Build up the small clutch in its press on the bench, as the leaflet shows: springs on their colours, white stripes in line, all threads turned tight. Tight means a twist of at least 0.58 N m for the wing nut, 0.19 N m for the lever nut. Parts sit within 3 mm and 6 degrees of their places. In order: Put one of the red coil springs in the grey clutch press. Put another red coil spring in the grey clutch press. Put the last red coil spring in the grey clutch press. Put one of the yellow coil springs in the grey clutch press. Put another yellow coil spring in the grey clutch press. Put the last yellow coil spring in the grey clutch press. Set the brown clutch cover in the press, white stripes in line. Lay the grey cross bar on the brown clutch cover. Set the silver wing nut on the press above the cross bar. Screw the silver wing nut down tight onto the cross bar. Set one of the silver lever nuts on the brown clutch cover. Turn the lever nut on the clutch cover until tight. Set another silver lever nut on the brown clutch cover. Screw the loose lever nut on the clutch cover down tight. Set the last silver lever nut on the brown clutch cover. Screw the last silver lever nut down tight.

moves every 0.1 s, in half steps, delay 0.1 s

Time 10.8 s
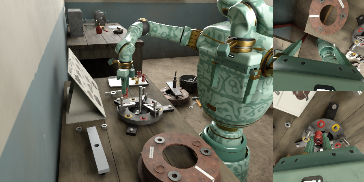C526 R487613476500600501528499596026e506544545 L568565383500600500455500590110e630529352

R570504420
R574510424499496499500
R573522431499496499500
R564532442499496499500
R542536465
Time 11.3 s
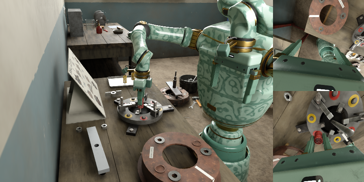C526 R506617455500600501524499597026e505545526 L568565383500600500455500590110e630529352

R521532484500498500500
R506518497
hold
hold
hold
hold
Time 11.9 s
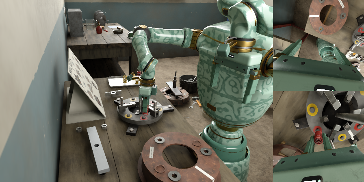C526 R510623452500600501523499597026e506549521 L568565383499600500455500590110e630529352

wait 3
R497500500
R494506500
R494516500
R494522500
R496520499
R497514500
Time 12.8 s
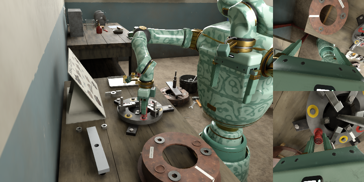C526 R508626452500600501523499597026e505551520 L568565383499600500455500590110e631529352

R500506500
R501502501500500500515
hold
hold
hold
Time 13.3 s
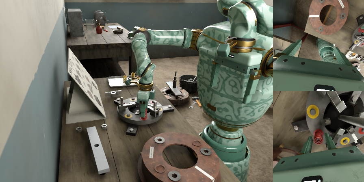C526 R508628451500600501523499597041e505552520 L568565383499600500455500590110e631529352

R500494500
R501476501
R501452504499502501500
R502426513499506501500
R502408527500510500503
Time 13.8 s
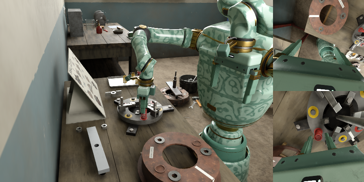C526 R508621452499600500524500597041e505549521 L568565383500600500456500590110e630529352

R501410551500514500500
R502422569501518499500
R503436586501518499500
R503450598500518500500
R503460606500518500500
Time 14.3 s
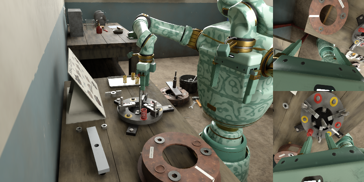C526 R509600469500600500538500593044e507537537 L568565383499600500456500590110e631529352

R503468606501518499500
R503476609503520500500
R503482609503518500500
R503486609503518500500
R503490612501518499500
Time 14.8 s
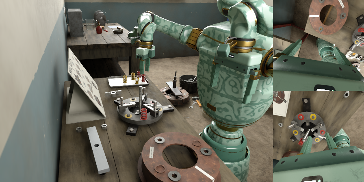C526 R510593498500600499553501585044e515536567 L568565383499600500455500590110e631529352

R503494612501518499500
R503498612503520500500
R503502615503520500500
R503506612503518500500
R504510610503518500500
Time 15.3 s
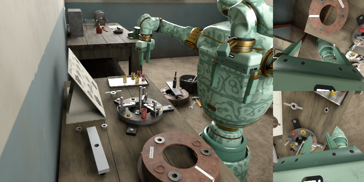C526 R511592527500600499567501574044e533547593 L568565383499600500456500590110e631529352

R503514612503520500500
R504520610501520501500
R504526607501518499500
R503532606501518499500e585528527
R503538603503518500500e589508526
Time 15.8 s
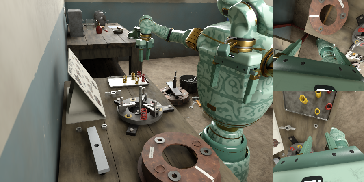C526 R512597556500600498578501562044e556566606 L568564383499600500455500590110e631529352

R504550602503518500500
R503560592503518500500
R501576576503518500500
R499584555503518500500e541534498
R500570531501512501500
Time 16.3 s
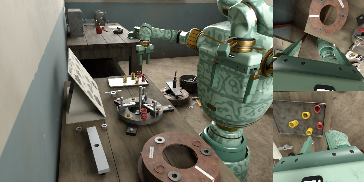C526 R512614579500600499588500548044e576570610 L568565383499600500455500590110e631529352

R500548514501506501500
R501524504
R501508501
hold
hold
R500506497
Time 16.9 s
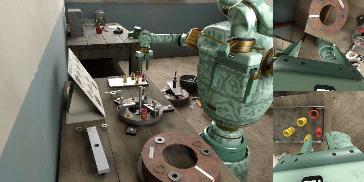C526 R513623582500600500590500544044e579574609 L568565383499600500455500590110e631529352

R501514496
R503530494
R503544494e500498500
R500550497e499494501
R499546499e496492501
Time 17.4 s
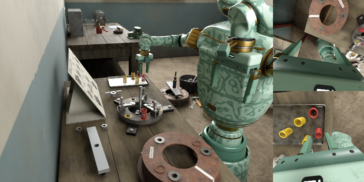C526 R513629581500600500590500544044e579575609 L568565383499600500456500590110e631529352

R500532500e497498500
R501516501
R501506501500500500500
hold
hold
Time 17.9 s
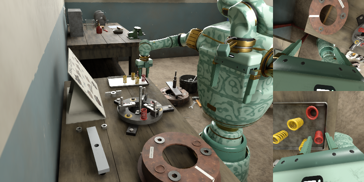C526 R513637581500600500590500544044e579574609 L568565383499600500456500590110e631529352

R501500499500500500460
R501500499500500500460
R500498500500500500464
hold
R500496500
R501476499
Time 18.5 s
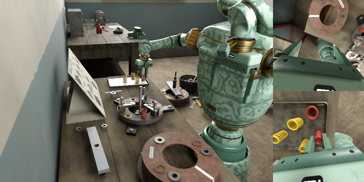C526 R513637581500600500590500544027e579574609 L568565383499600500456500590110e631529352

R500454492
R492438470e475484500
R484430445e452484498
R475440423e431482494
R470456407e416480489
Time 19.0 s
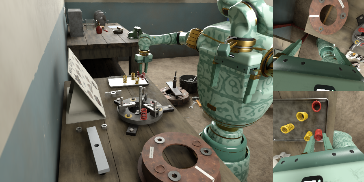C526 R511624574500600500590500544028e574571609 L568564383499600500455500590110e631529352

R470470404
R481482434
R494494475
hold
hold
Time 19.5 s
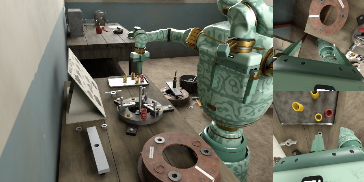C526 R505617556500600501590499544000e556565606 L568565383500600500456500590110e631529352

hold
R503502511500514500540
R509506525500532500540
R513512544500554500535
R515516556499572501500e552532509
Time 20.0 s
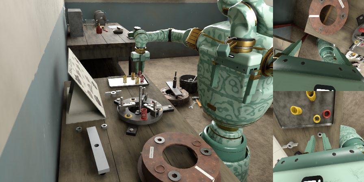C526 R506618558500600500594500534039e559566607 L568565383500600500455500590110e631529352

R518518562499580501500e560538508
R518518559499576501500e552530503
R516514549500562500500e538520501
R510508532500542500500e524508501
R504504515500522500500
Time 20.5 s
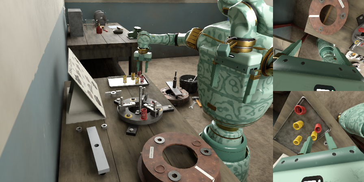C526 R510622573500600499595500468044e573574608 L568565383499600500456500590110e631529352

hold
hold
hold
hold
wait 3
R500506500
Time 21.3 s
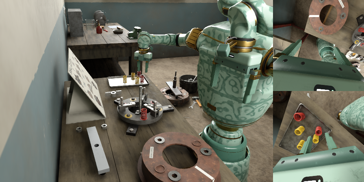C526 R510623575500600500591500459044e574574608 L568565383499600500456500590110e631529352

R501516499501500501500
R501532499e501492501
R501544499e500486503
R500548500e496488501
R500546500e494492500
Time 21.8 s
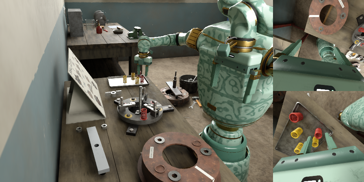C526 R511631575500600500591500459044e574573609 L568565383499600500456500590110e631529352

R500532500e496490501
R501516501e494490500
Re500498500
hold
R501500499
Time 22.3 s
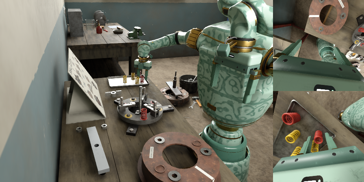C526 R511637575500600500591501459044e573571609 L568565383499600500455500590110e631529352

hold
R500500500500498500460
R500498500500498500460
R501498501500500500467
hold
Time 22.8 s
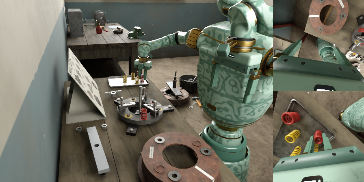C526 R511637575500600500592501460026e573571609 L568565383499600500455500590110e631529352

R500488500
R501470499
R500444492
R495420482
R490414465e465482496
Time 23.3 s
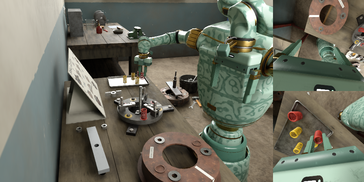C526 R510628574499600500592501460026e573569609 L568564383499600500455500590110e631529352

R484422442e442484491
R478432425e425476486
R476448415e418476479
R473458410
R472468406
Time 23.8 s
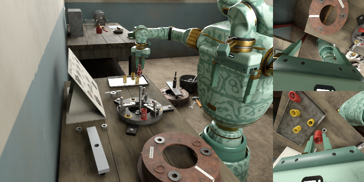C526 R505610556500600501592501460026e558563607 L568565383500600500455500590110e631529352

R469476403
R470480401
R470486401497498500500
R470492399
R469498397
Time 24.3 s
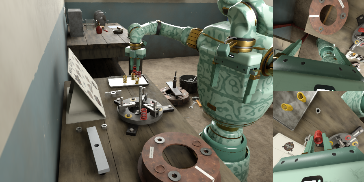C526 R496604529500600501592500460026e533552593 L568565383499600500456500590110e631529352

R469502400
R469508400497500500500
R470512401e445488413
R470522401e452490412
R472530406e458506412
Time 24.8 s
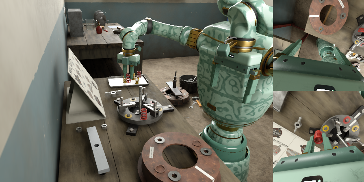C526 R488606502500600501592500460026e515546571 L568565383499600500456500590110e631529352

R473544416e466518420
R476562430
R482564452
R491552478
R497532494
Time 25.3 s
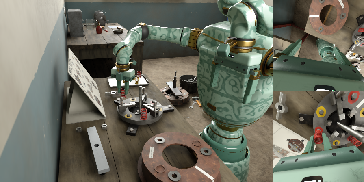C526 R482620484500600501592500460026e507550550 L568565383500600500456500590110e631529352

hold
R500502503
hold
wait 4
R500498503
hold
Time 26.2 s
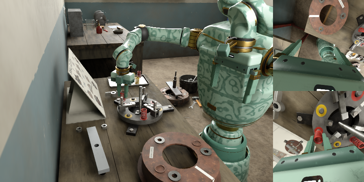C526 R482622483499600501592501460026e506553549 L568565383499600500455500590110e631529352

hold
hold
R501504499
R501508499
R503518500
R503524500
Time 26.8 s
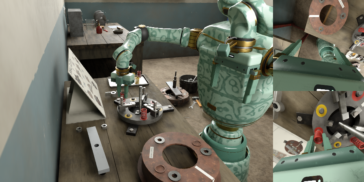C526 R482623483499600501592501460026e506553549 L568565383499600500455500590110e631529352

R503520500
R500512500
hold
R501500501499500499516
hold
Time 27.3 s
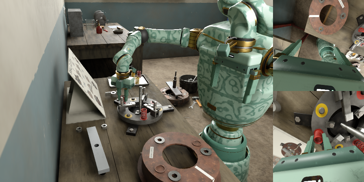C526 R482628483499600501592501460026e506556549 L568565383499600500455500590110e631529352

hold
hold
R501496499
R500478500
R501454504
R506432520501504501500
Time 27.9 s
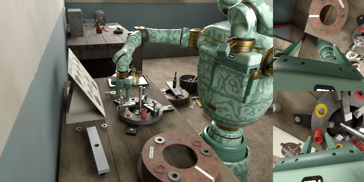C526 R482626483500600500592500460042e506555549 L568565383500600500455500590110e631529352

R509420539501508501500
R512428565500510500500
R517448586500512500500
R520464600500514500500
R521472604501514499500
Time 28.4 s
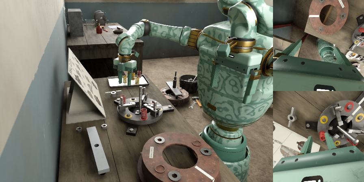C526 R485609496499600500589501454042e511547563 L568565383499600500456500590110e631529352

R521478607501512499500
R523484606501512499500
R521490607501514499500
R521494607501514499500
R523496609501514499500
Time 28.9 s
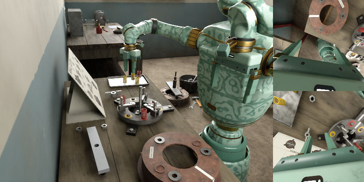C526 R490603524500600499582500443042e527549587 L568565383499600500455500590110e631529352

R523498611503514500500
R521502610503514500500
R523506609501512499500
R521508607501512499500
R523510606501514499500e575536529
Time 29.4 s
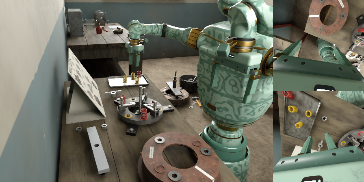C526 R496603553500600499575500434042e548558603 L568565383499600500455500590110e631529352

R523516606501514499500e572534523
R521520607501514501500e571524519
R520526603503512500500e567516515
R520536600501512499500e558518509
R517552589501512499500e548518505
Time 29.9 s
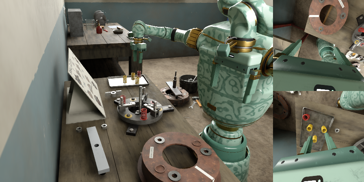C526 R502608581500600499566499425042e567566609 L568564383499600500455500590110e631529352

R514562572503512500500e538524501
R508556544501508501500
R505540518501504501500
R503522506
hold
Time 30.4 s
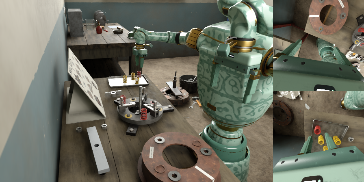C526 R505622596500600499560499420042e576571609 L568564383499600500455500590110e631529352

hold
hold
R500512503
R499528504
R499548504
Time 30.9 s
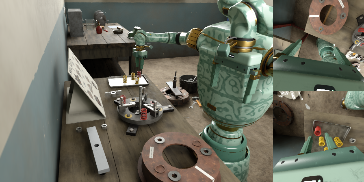C526 R505625597500600500560500420042e576572609 L568565383499600500456500590110e631529352

R497560503e500524494
R499550501e500524494
R500530500
R503512500
hold
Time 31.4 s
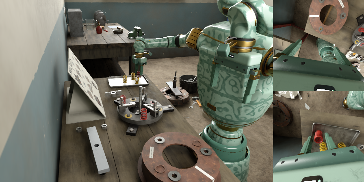C526 R505637597500600500560500420042e576576608 L568565383499600500456500590110e631529352

hold
R500500500500500500460
R500500500500500500460
R500498500500500500460
R500498500500500500490
R500496500500500500490
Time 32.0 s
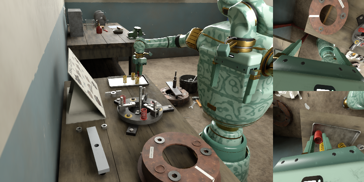C526 R505637597500600500560500420026e576576608 L568565383499600500455500590110e631529352

R501480499500500500490
R503460491
R507446467500502500500
R510440443500504500500e497488503
R514448422500504500500e489494500
